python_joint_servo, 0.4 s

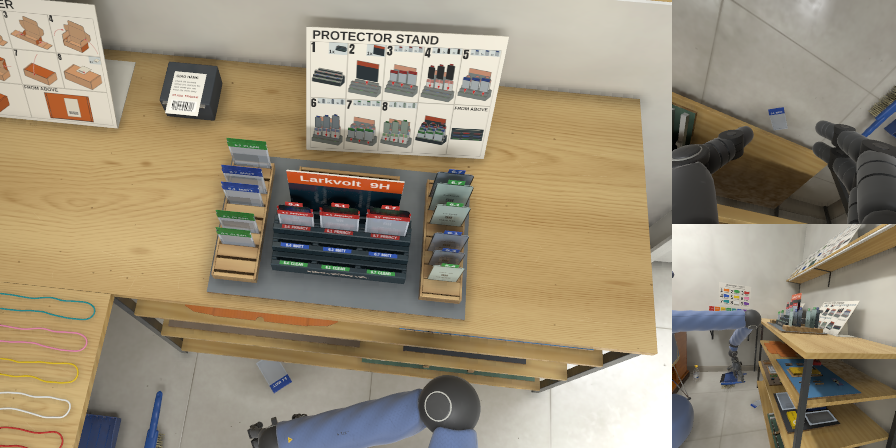R joints 99 6 -123 114 -55 -21 84, 629 118 340, 27 11 -96, -34 94 2, 80, tips 0 -52 177, 15 50 178, -15 50 178. Torso joints 244. Base. Camera 518 -47 2200, 36 0 -93, 1 -100 0
arm.servo_j([1.735, 0.112, -2.145, 1.998, -0.955, -0.366, 1.466])
arm.gripper.move(0.080)
arm.move_thumb(0.000, -0.052, 0.177)
arm.move_index(0.015, 0.050, 0.178)
arm.move_middle(-0.015, 0.050, 0.178)
torso.move(0.244)
base.move(0.000, 0.000, 0.000)

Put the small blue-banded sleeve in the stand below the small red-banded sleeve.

arm.servo_j([1.599, 0.148, -2.241, 1.909, -0.729, -0.574, 1.240])
arm.move_index(0.015, 0.051, 0.178)
arm.move_middle(-0.015, 0.051, 0.179)
